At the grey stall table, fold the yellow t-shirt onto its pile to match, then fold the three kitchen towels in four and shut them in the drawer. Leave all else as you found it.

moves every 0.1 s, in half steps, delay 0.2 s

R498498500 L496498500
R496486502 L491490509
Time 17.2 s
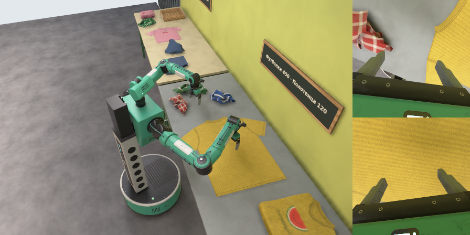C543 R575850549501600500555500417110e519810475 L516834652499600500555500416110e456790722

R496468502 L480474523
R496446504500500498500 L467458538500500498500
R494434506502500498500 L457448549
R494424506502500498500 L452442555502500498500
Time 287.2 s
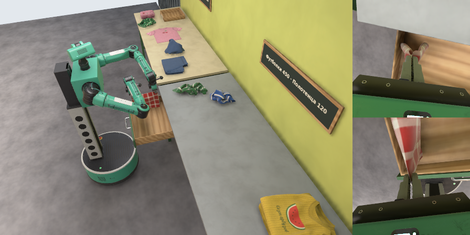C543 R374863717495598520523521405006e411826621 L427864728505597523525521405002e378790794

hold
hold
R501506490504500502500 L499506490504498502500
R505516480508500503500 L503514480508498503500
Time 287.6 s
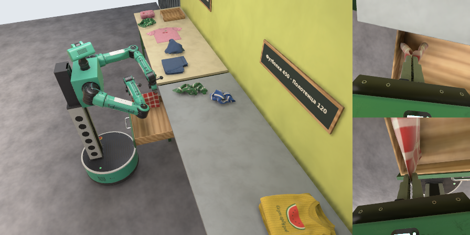C543 R374863716495598520523521405006e411826621 L427864728505597523525521405002e378790794

R506524468512500503500 L504522468512498505500
R506528464514500503500 L506526466514500503500
R506532464512500503500 L508532463512500503500
R506534464510500503500 L508534463510500501500
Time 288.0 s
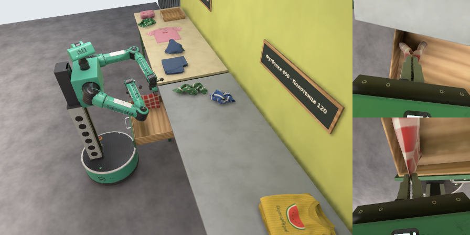C543 R375866713494597525522526406006e410829614 L427867725503596527526526407002e381791788

R508538463510500503500 L508538463508498501500
R508540465508500501500 L506540464508498501500
R506540466506500502500 L508540465506500502500
R506540466506500502500 L508540465506500500500
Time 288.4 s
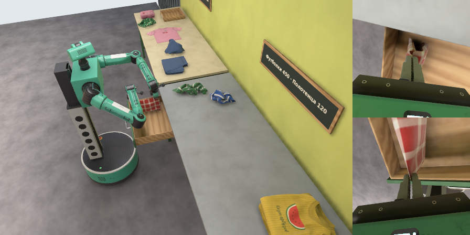C543 R377874705492594533522534409006e404833598 L429875717501594535525534409002e385796776

R506540466 L508540467e507524451
R506540466 L506540466e505524454
R506540468 L506538468e505526454
R506540468 L506538468
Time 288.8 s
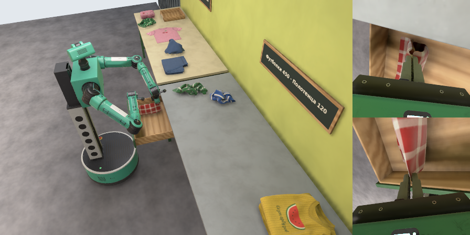C543 R378882698490593537522538410006e398835587 L431883710500592539526538411002e387802765

R508540467 L506538468
R506540468e484496467 L506538468
R506540468 L506540470
R506538468 L506538470
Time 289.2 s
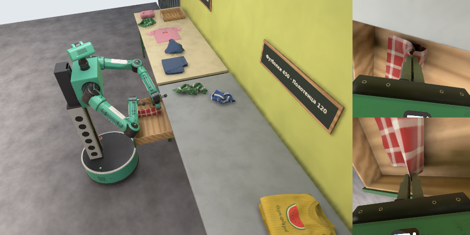C543 R380891691491593537522538410006e393836579 L433892703500592539526538411002e388807756

R506534472 L506534472500500500500
R504530476 L504530476
R503524482 L503524482
R501516486 L501516488
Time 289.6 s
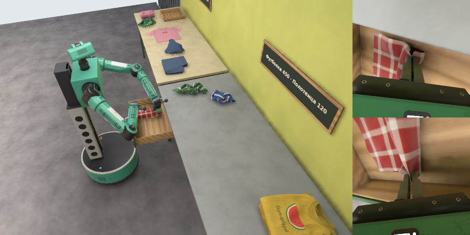C543 R381899684490593537522538410006e390836572 L434900696500592539526538411002e387814747

R502508494 L500508494
hold
R498498502
hold
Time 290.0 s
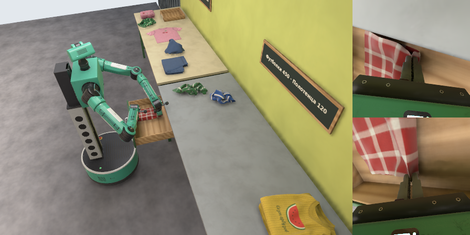C543 R382903681491593537522538410006e388836570 L435904693500592539526538411002e386817742

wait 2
L498498504
R498498504
L498498504
hold
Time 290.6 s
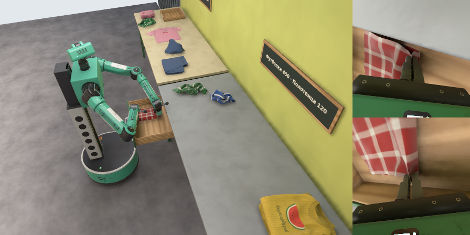C543 R382903681491593537522538410006e388836570 L435904693500592539526538411002e386817742

R498500500
hold
R500500496 L500498498
R501498490500500498500 L501498490
R503498484 L501498484
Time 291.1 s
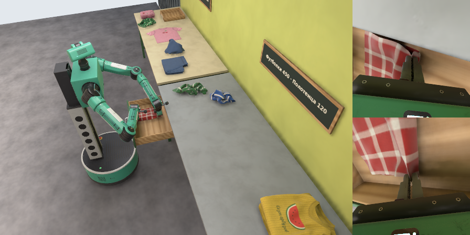C543 R382903681491593537522538410006e388836570 L435904693500592539526537411002e386817743

R503498482 L501498482
R503498484500500500505 L503498484500502500510
R501496488 L503496488500502500509
R501494490500500500515 L501494490500500498516e499494484
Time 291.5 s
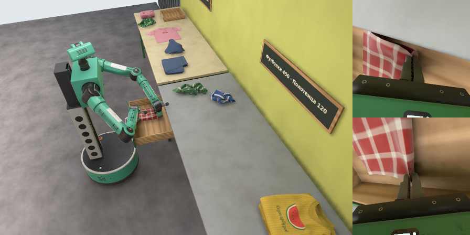C543 R383903678491593537522538410006e386834567 L436904690500592539526538411002e385817739

R501492490 L499492490
R501494490 L499492490
R499496490 L499494490
R501494488498500498500 L501494488498500500500
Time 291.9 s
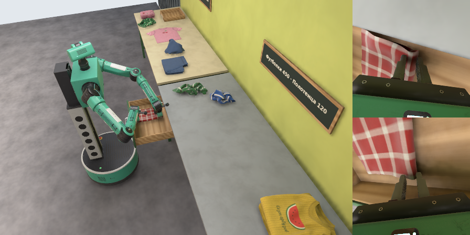C543 R384902675491593537522538410022e385832565 L436903687501592539526538411022e385816736

R503490482494500498500 L503490480494500498500
R504482474490500497500 L506482474490502497500
R506474470488500497500 L506472472488502497500
R504474476488500497500 L504472478488502497500
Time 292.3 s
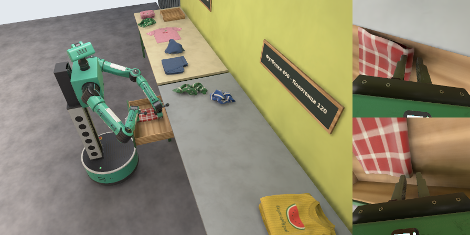C543 R385901672492594534522535409022e385831563 L437902684501593537526535410022e385816734

L501484490494500498500
R498496498498500500500
hold
hold
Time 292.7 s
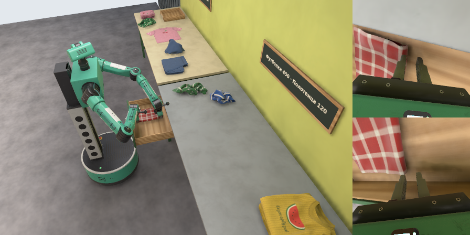C543 R386897668494596528523529407022e385827561 L438898680503595531525529408022e386814735

R502482500496500496500e510488503 L496474500496500498503
R508466497493502492503 L496448502492502497505
R512450497489502489500 L496424506488502497500e513456549
R514444493487502487500 L496414506486502497503e512450555
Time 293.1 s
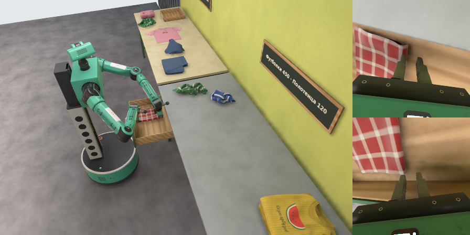C543 R386895667495596527523528407023e386827561 L438895680503596529526527407027e386813736

R515434491485500485500 L496402504484502497500e510448555
R519432489485500483504 L496396506484502497503e506452556
R525434488487500481500 L501398520484504497500e502450562
R531442484491498481500 L506406536484508497500
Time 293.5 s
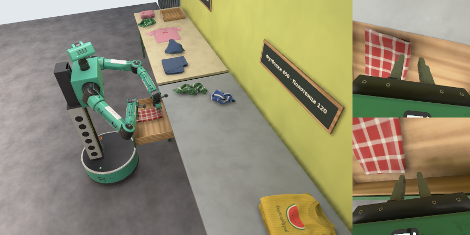C543 R389883665504598518524517404029e390822563 L438877680506598519524517404033e389803748

R539450481499496478500 L514426561488518501500
R545458479502494478500 L520448583492524505500
R549462477504492478500 L525462597494526504500
R550464475506492478500 L525466599494528504503
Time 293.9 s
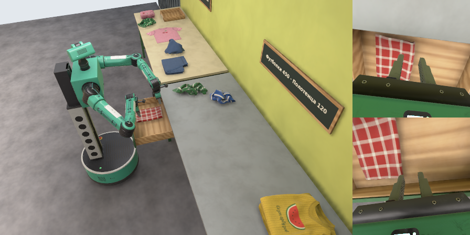C543 R397872662519597514527509404029e392816562 L440860690508599509515507401033e389794763

R550464475506492476500 L525466601494528504500e479486570
R548464475506492476500 L525468599494528504500e480484559
R551464477506492476500 L527468598496528504500
R551464477506492476500 L529476598496528504500
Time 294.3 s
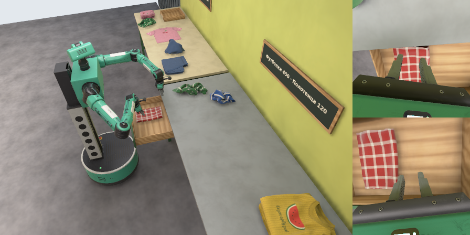C543 R407865656533592519534507406029e386810554 L446853710506600503496503400036e385791779

R548466475504492478500 L537492596498528504500
R550462475506492476500 L546508593500530504500
R551464477506494476500 L554520589500532502500
R549464477506494478500 L556526584502530502500
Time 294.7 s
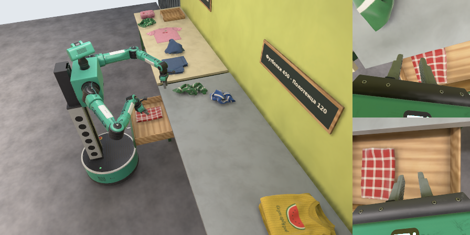C543 R418857651547585525541505409029e379804546 L454850729503600499475500403036e380790789

R543466479505494480500 L549528577502528502500
R539468479505494482500 L543524565502526502500
R529476484505494484500 L534518552502520500500
R519482491503496488500 L525512538502514500500
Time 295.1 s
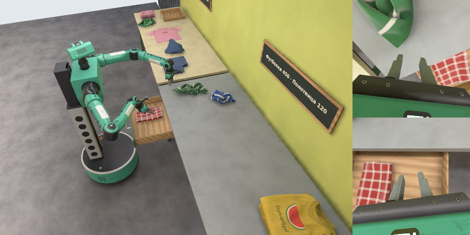C543 R428850646558576531545502411029e371800540 L465855746500600499455499411036e381793788

R508490495 L511506521
R502494500
hold
hold
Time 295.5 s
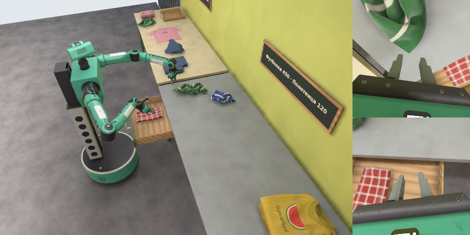C543 R432848644562571534547500412029e368798538 L470858752499600500448499415036e382795784

hold
hold
L498506502500496500500
L500514504500490498500
L502522504500486498500
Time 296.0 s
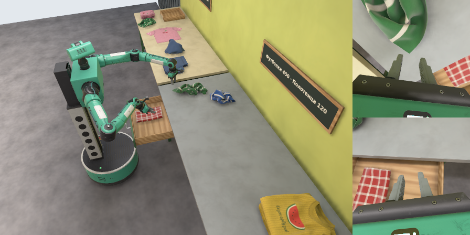C543 R432847644562571534547500412029e367798538 L470858752500600500448500415036e382795784

L502526504500482500500
L504528504500480500500
L504528504500480500500
L502530506500480498500
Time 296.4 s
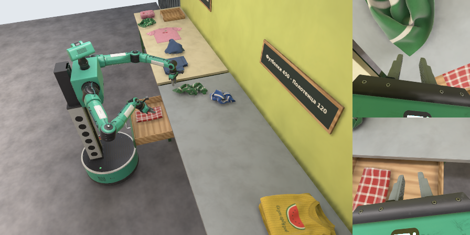C543 R432847644562571533547500412029e367798538 L471863753500600500458500409036e383797783

L502532506500480498500
L502540504500486500500
L500546502500492500500
L498540500
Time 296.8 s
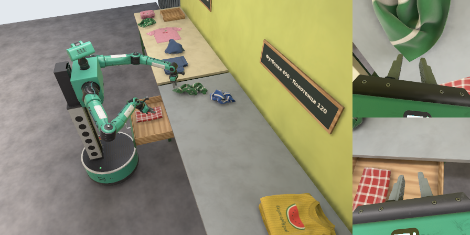C543 R432847644562571533547500412029e368798538 L473870754501600500471500404036e383801781

L498526502
L496512502
hold
hold
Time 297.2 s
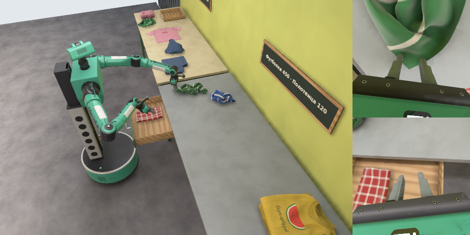C543 R432847644562571533547500412029e368798538 L473877754500600500473500404036e383805777

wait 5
L496498500
L496502500
L496504500
L496506500
L496504500
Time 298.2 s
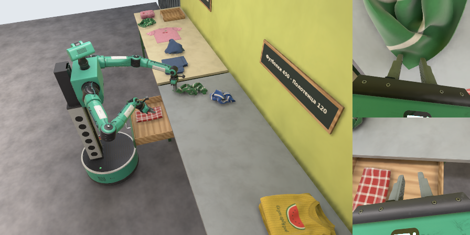C543 R432847644562571534547500412029e368798538 L473878754500600500473500404036e383806777

L496504500
L498504502
L498506502
L496504500500500500493
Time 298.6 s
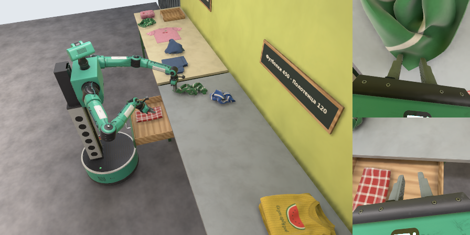C543 R432847644562571533547500412029e368798538 L473879754500600500473500404036e383806777

hold
L496502502
L498504502
L496504502500500500495
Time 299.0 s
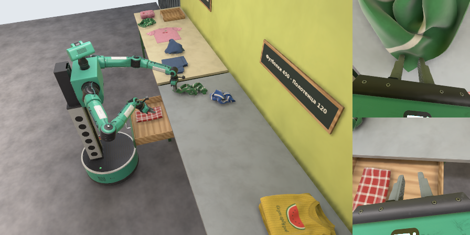C543 R432847644562571534547500412029e368798538 L473880754500600500473500404029e383807776

hold
L496506502
hold
L496504502500500500495
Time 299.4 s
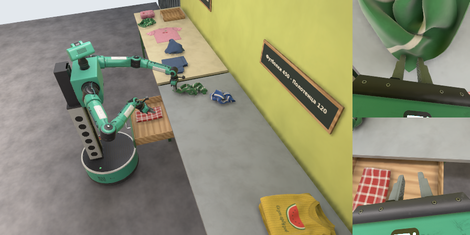C543 R432847644562571534547500412029e368798538 L473880754500600500473500404024e383807776

hold
hold
L496506502
L496506502500498500495
L496504502
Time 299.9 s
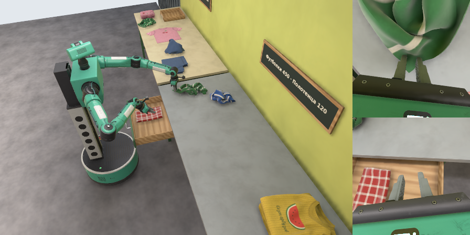C543 R432847644562571534547500412029e368798538 L473880754500600500473500404020e383807776

L496504502500500500500
hold
L496506502500500500495
L496504502
hold
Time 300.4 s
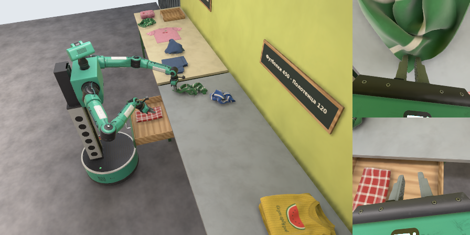C543 R432847644562571534547500412029e368798538 L473880754500600500473500404015e383807776

hold
L496506502500500500497
hold
L496504502
hold
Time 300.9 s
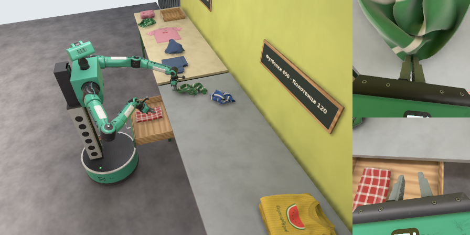C543 R432847644562571534547500412029e368798538 L473880754500600500473500404005e383807776

L496504502500500500495
hold
hold
hold
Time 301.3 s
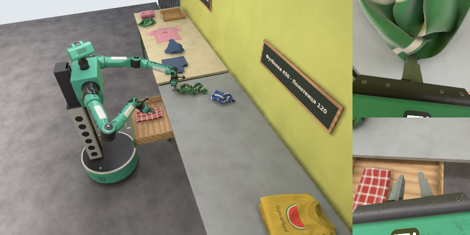C543 R432847644562571534547500412029e368798538 L473880754500600500473500404000e383807776

L496506502
hold
hold
L496504502
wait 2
L500468496
L503438492
L507418489
L507418487
L507416485
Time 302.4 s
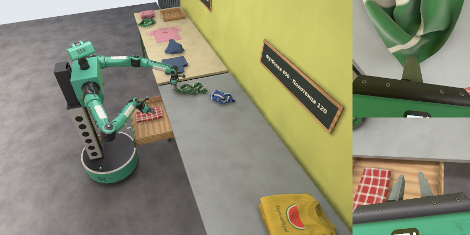C543 R432848644562571533547500412029e368798538 L474874753500600500473500404000e384804776

L507422487500498500500
L504450494
hold
hold
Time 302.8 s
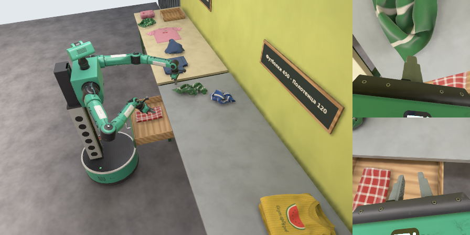C543 R432847644562571534547500412029e367798538 L476858750500600500473500404000e385797775

hold
hold
L496502502500494500510
L494506502500486500508
L492508503498480500500e500502498
